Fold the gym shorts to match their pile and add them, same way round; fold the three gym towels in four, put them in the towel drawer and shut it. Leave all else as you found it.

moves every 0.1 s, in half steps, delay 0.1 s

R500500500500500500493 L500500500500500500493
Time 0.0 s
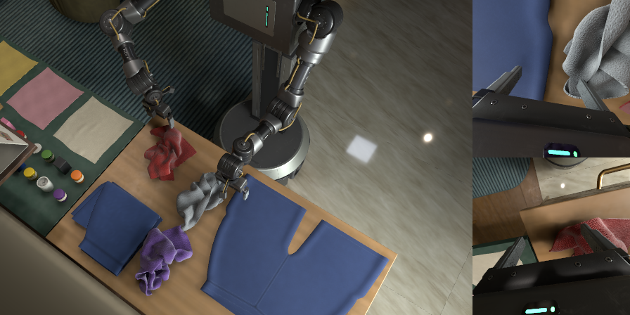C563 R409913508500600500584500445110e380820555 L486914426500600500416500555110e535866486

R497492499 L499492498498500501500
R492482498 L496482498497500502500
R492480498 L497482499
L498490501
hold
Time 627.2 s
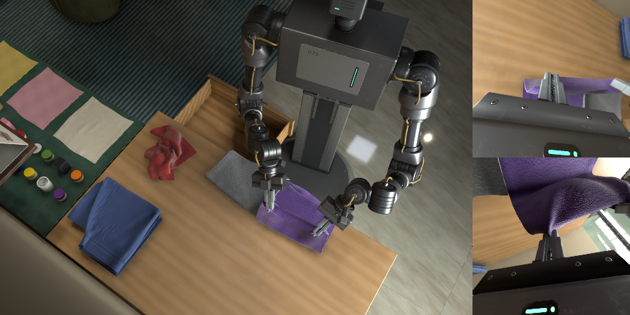C563 R522881397504571430592470475004e497874503 L561881375445574461426478564004e643866423

R533516554497496497500e363464504 L529516560501504504500e587492521
R536522551497496497500e385458483 L528520553e577496529
R533522550e407454458 L529520549501504504500
R529526549499498498500e443462451 L528522547
R526528552499498498500e486486469 L529524549501502504500
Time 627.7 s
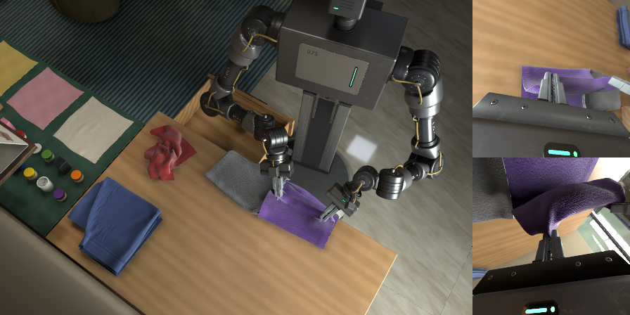C563 R531887412508570429592468479004e470864496 L569887390442573464428475565004e661866433

R524534553499498498500e522512502 L528528552
R526536552e540526528 L528534552499502503500
R526542548e538526539 L527542550
R526548542e525518538 L525548544
R523556538e511510534 L523554538
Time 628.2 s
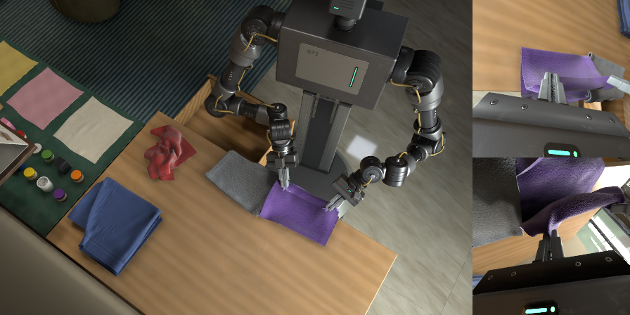C563 R537896423509569428592467480004e476868502 L575896401441572464429475566004e668869459

R516558530e500504528 L517558530
R511558524e492498520 L512558521
R508558516e490496512 L510558515
R506552511e492498507 L508552510
R504540505e493498505 L504540505
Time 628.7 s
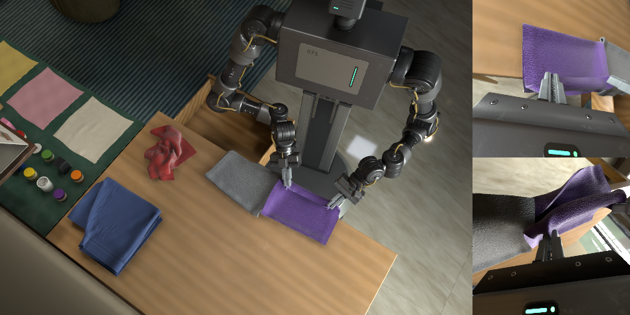C563 R540911429508569428592467479004e476869507 L579911406441572464429475566004e666869478

R503526503e496498501 L501528504
R501514502
hold
hold
hold
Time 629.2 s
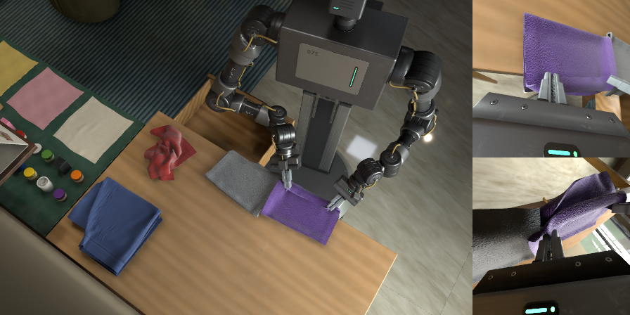C563 R540915429509569428592467479004e476868507 L579914407441572464429475566004e665869480

hold
hold
L497500499
hold
hold
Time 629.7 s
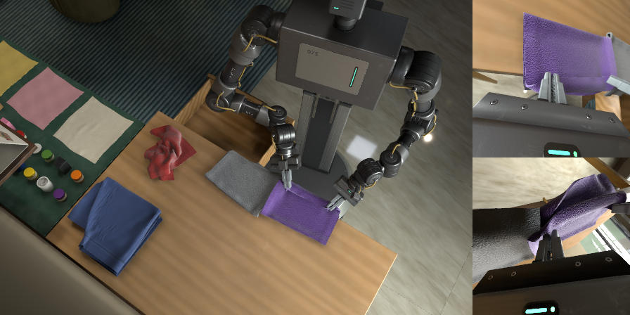C563 R540915429509569428592467479004e476868507 L579914407441572464429475566004e665869479

hold
hold
R499500498
R498500494
hold
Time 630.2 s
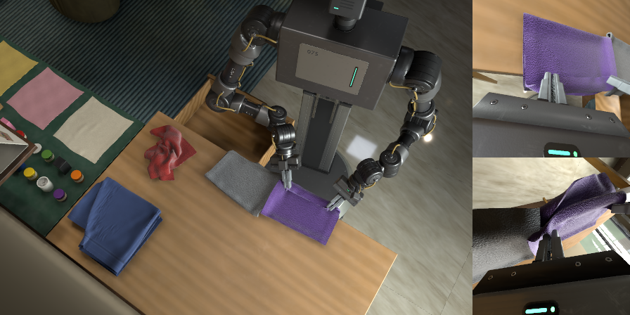C563 R540915428509569428592467479004e475868507 L579914407441572464429475566004e665869479

R496502495 L501502502
hold
hold
hold
hold
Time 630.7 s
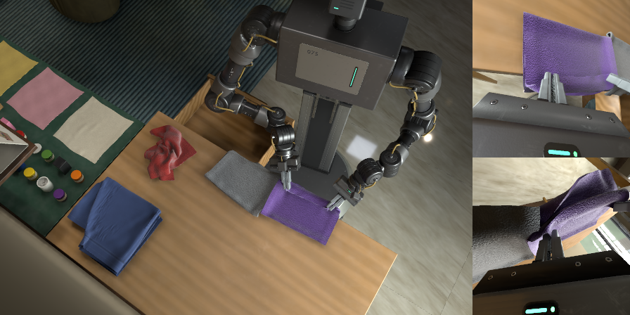C563 R540915428509569428592467479004e475868506 L579915407441572464429475566004e665869480

hold
hold
R500500500498500501512 L498500501500500500512
hold
hold
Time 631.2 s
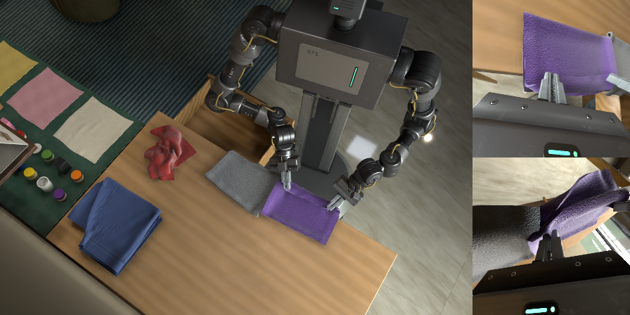C563 R540915428508569428592467479006e475868507 L579915407441572464429475566013e665869480

hold
hold
hold
hold
hold
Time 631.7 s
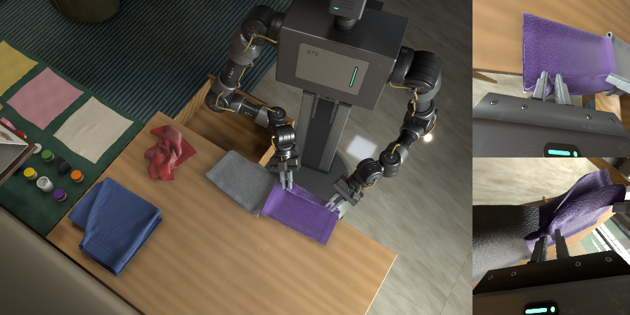C563 R540915428509569428592467480016e475868507 L579915407441572464429475566016e665869480

hold
hold
R503498503502500499516 L503498503500500500516
R505494509502500499524 L505494507500500500524
R507484512 L507484512
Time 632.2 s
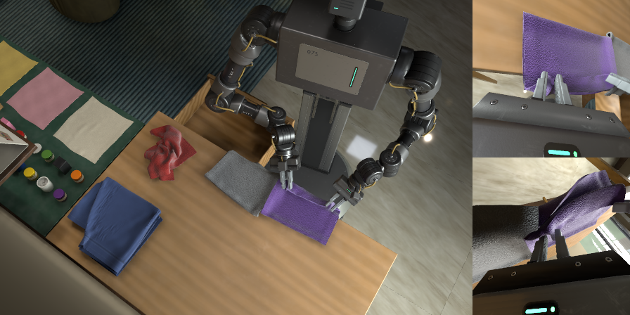C563 R540914428509569428592467479021e476868507 L579914408441572464429475566029e666869480

R509474514500500500526 L507474514500500500519
R508466510 L506466511
R502460506498500501506 L503460503500500500506
R497458503e511504500 L502458499
R494460502500500500504e511504500 L499460498500500500504
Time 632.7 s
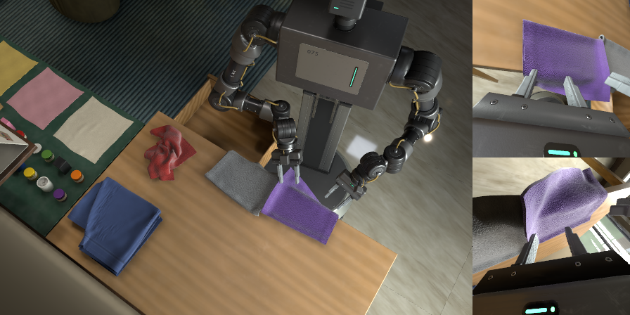C563 R541904431509569428592467480057e479870509 L580904410441572464429475566058e670868479

R494464500e518508515 L497462499
R492466501e526512531 L499466498
R492472503e526510531 L499472496
R494480502e521506522 L499480496
R496490500e511504513 L499490498
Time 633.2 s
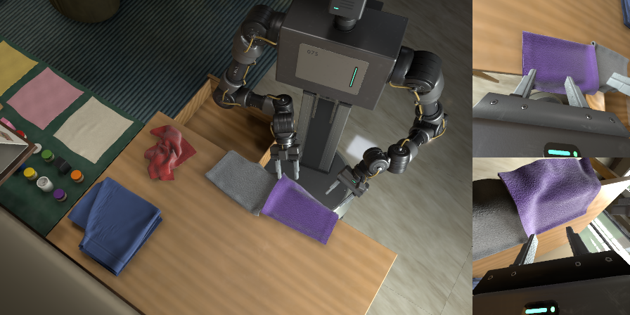C563 R540898431509569428592467480057e484872514 L580897409441572464429475566058e672867471

R497498499500502500503e504502505 L500498500500502500503
Re502500499
hold
L500500500
hold
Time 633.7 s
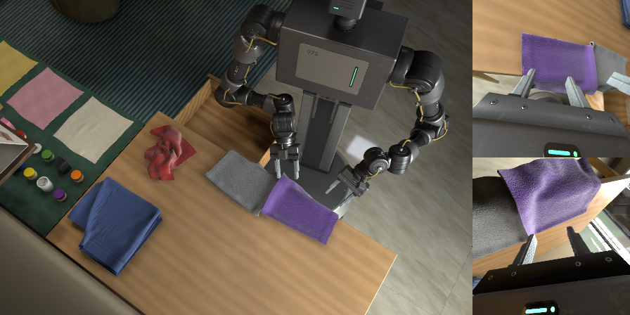C563 R539897431509569428592467479060e484872514 L580897409441572464429475566061e673867470

hold
hold
hold
hold
hold
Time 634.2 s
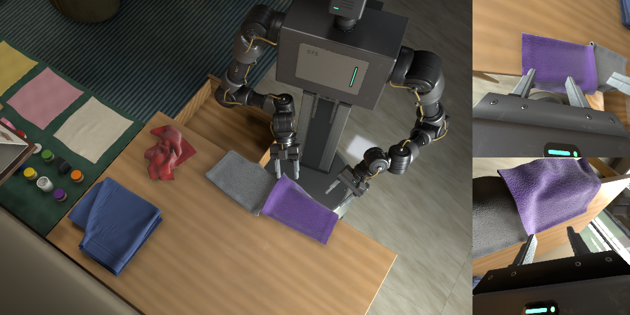C563 R539897431509569428592467479060e484872514 L580897409441572464429475566061e673867470

hold
hold
B498500503
B490500514
B478499532
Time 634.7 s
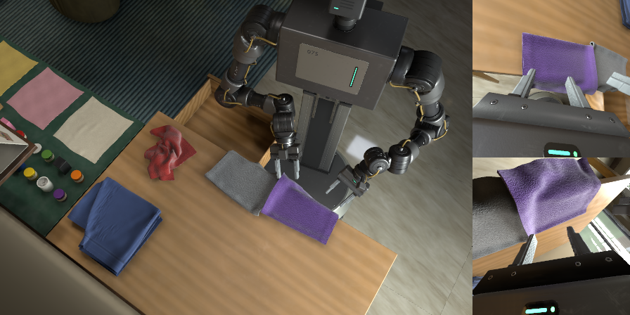C563 R540898432510569428592467480060e485872514 L582897410441572464428475565061e674867473

L504498505 B465498549
R507496508498498501500 L507496510 B458498558
L504496507500498500500 B454498562
L500498502 B456498562
B462498553
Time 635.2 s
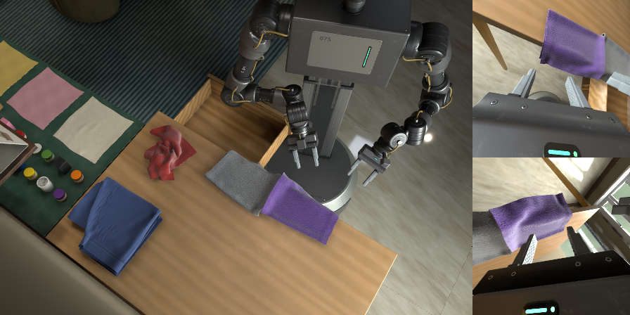C563 R564897447525569432594467501060e491872515 L609897434451572452416475548061e685867514

B472499539
L497502494 B486499519
L496502494
R496502492
R496502494
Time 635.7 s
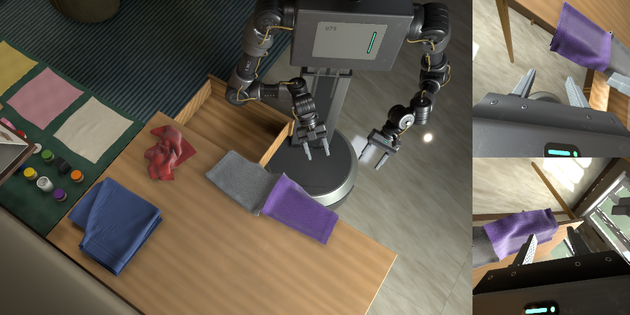C563 R570897452530569434594467508060e493871515 L616897443454573448413475542061e687867529

hold
hold
hold
hold
hold
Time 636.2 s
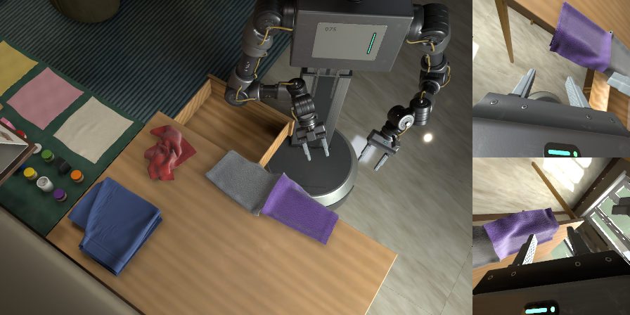C563 R570897452530569434594467508060e492871515 L616897443454572448413475542061e687867529

hold
hold
R494498498500496504500 L496500498
R488498493499492510500 L490500495
R479500485499486516500 L481500489500500498500
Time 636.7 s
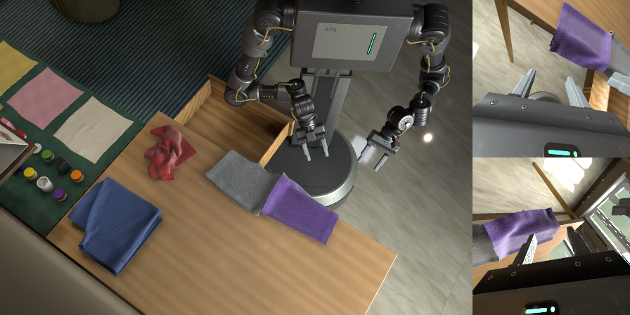C563 R569897451529570435595471512060e491871514 L615897442454573448413475542061e686868528

R473500482499482520503 L475500485502502496503
R469498478499478524500 L471500484
R469498476500476526504 L471502484502500498500
R468498474500476528500 L471504484502500496500
R471498476500476528505 L469502484
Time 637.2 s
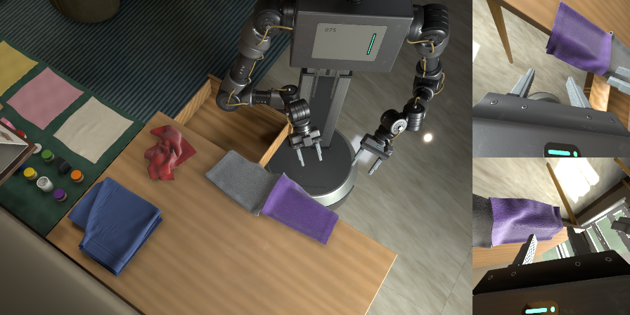C563 R561897445525576440595493531060e483866505 L607897438456575450412477542064e679871521

R473498478500476526500e448464459 L471502486500502496500
R477498477499478524505e451472491 L475502487500502498503
R479498479497478522500e482502543 L475502487502500498500
R483498483497478522500e525534589 L475500487502500498500
R479500483499478524500e562550605 L477500489
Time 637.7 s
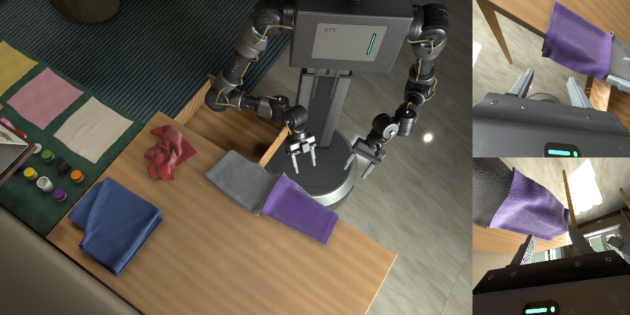C563 R555897439520580443586514549066e478865509 L600898435458576451412479543067e671873517

R475500479500478526500e583548591 L475502489500502496500
R473502476500476528503e580536559 L473504488500502496503
R472500472498476528500e559520521 L473502484502500496500
R472500470498476528500e538510494 L473502486
R470500470498476530500e519504481 L473502486502500496500
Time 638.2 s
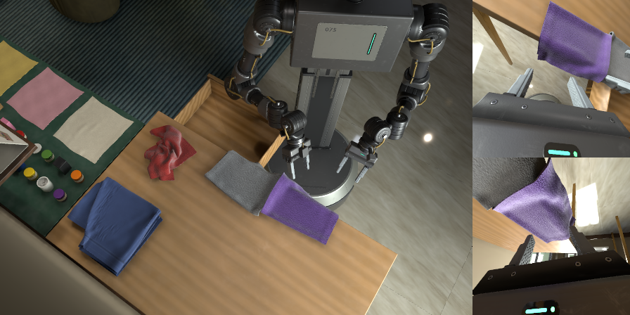C563 R549897434512583446570531564069e495873522 L594899431460578452412481543070e664875513

R478500473500474528500e511500475 L473504490
R483500477500474528500e498496468 L475502489500502498500e487500481
R485498477500474528503e500498470 L477502489500502498503e489500481
R483498475499472524500e529506484 L475502489500500496500e494500472
R487502475503472522500e562514502 L475502489500500496500e502498466
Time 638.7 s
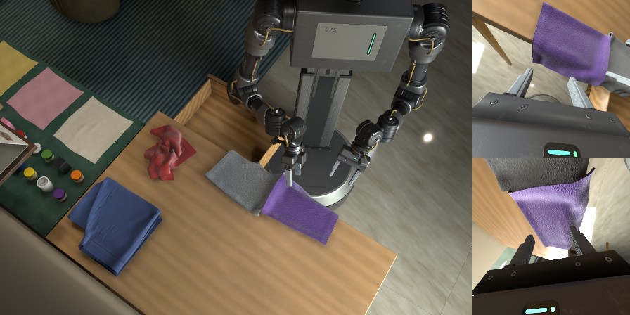C563 R543897427504585448540547579072e499873516 L587899428462579452412484544073e661875507

R491502477505470520500e576514502 L475502491500502496500e504496464
R495502476507468520500e574508494 L479502491500502496500e504496462
R494500474507468520500e561504482 L480504493500500496500e504494462
R496502470507468520500e548500471 L478504493500500496500
R498502470505470520500e534496464 L478502493500502496500
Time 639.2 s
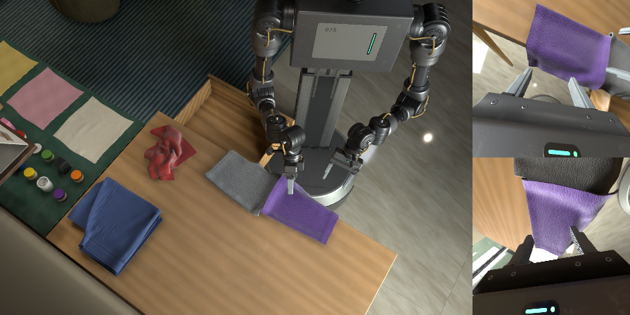C563 R542898421503589454511545588072e517875513 L581900427464580453411487544073e662874497

R500502470505470520500e524494459 L478500493500502496500
R502502468507468520500e520492457 L478502495500500496500
R504502468507468520500 L480502493500500496500
R506504468507470518500 L480504495500502496500
R504504470507470518500 L480504495500502496500
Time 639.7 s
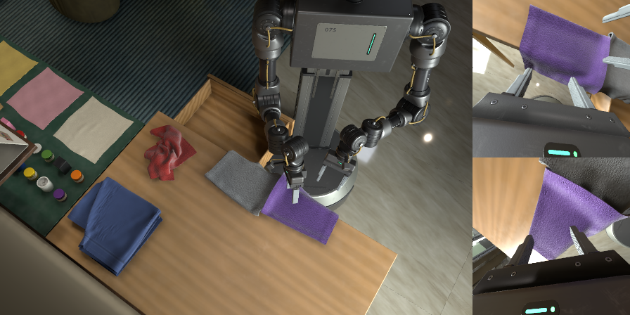C563 R542898412500592460478539589072e522873502 L576901425467582453412490546073e660873489

R504504470507468518500 L480502495498500496500
R506504468505468520500 L480504495498500496500
R508506469505468520500 L480504493500502496500
R506508472507468520500 L480504493500502496500
R506508472507468518500 L478504495500500496500
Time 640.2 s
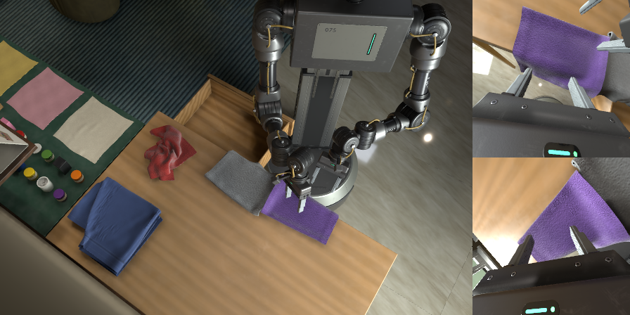C563 R544900404495593465447527580072e521869490 L570902423469582452412494546073e657871482

R506506472507470518500 L480506493500500496500
R504508474507468518500 L480508493500502496500
R503508476507468520500 L477506491500502496500
R503510476507470520500 L477508491500500496500
R501510478507468518500 L477508491500500496500
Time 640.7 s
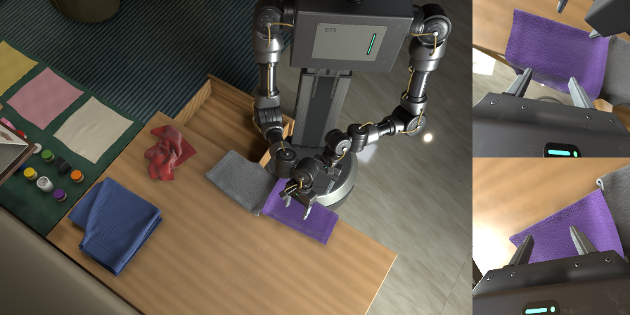C563 R545902397488594469423511563072e519864478 L565904421472583452412498547073e651869476

R499512480507468518500 L477510491500502496500
R499518484505472516500 L477514489500502496500
R499536486503484510500 L477532487
R497552490 L477546487
R498554492 L483546491
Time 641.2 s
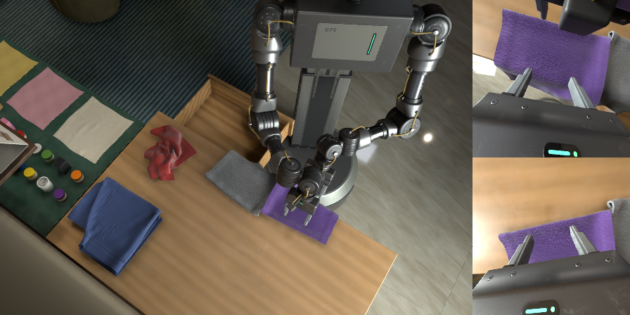C563 R544912393483594470412499548072e514859470 L558912418474584452412500547073e645867473

R498544496 L488534493
R500522498 L496518496
hold
L502500502
hold
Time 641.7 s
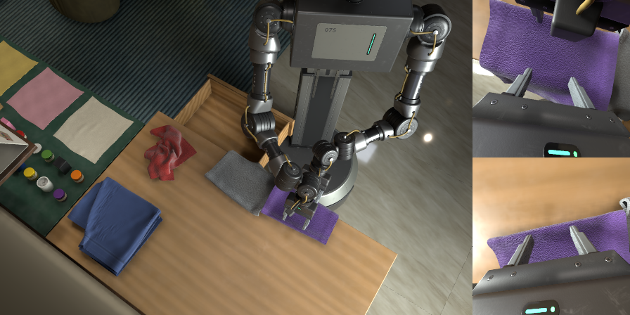C563 R544916392483594470412500548072e511857469 L557915417474584452412500548073e644867473

hold
R500502500 L500502500
R500506500 L500506498
R500510500 L500510498
R500512500 L498512498
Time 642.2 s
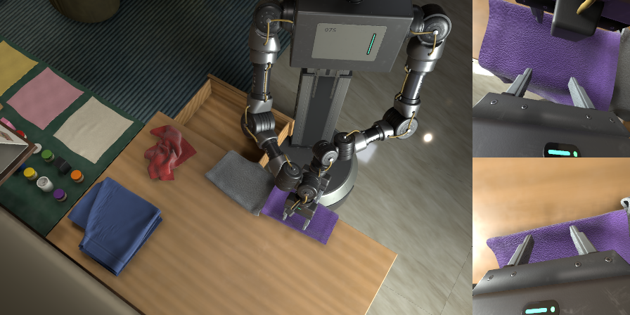C563 R544917393483594470412500548072e511857469 L557917417474584452412500548073e643867473

R498514500 L498514498
R498514500500498500500 L500514498
R500510500 L500512498500498500497
R500508500 L500508500
hold
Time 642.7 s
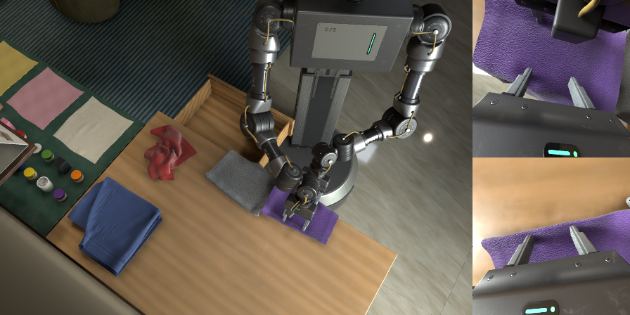C563 R544919393484594469412500547072e510856468 L557919417474584452412500547070e643867473

R498508500
hold
hold
hold
L500506498502500498503
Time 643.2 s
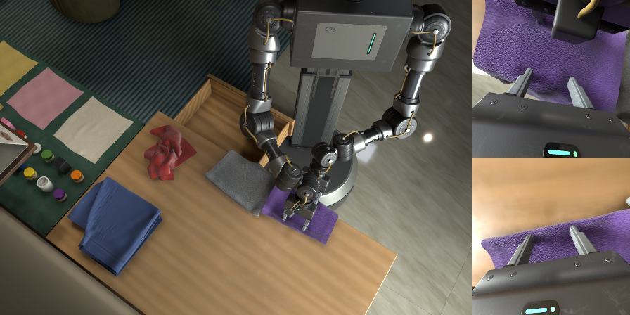C563 R544920393484594469412500547072e510857468 L557919417474584452412500547070e643867473

hold
hold
hold
L500506500500500500497
hold
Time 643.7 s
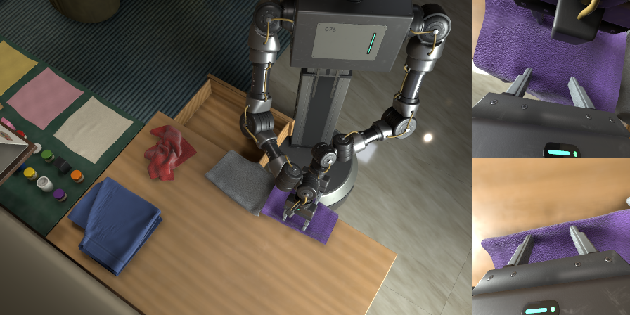C563 R544920393484594469412500547072e510857468 L557919417474584452412500547072e643867473

hold
R498506498 L500506496
R496506496 L498506494
R496508492 L497506490
R493508486 L495506486
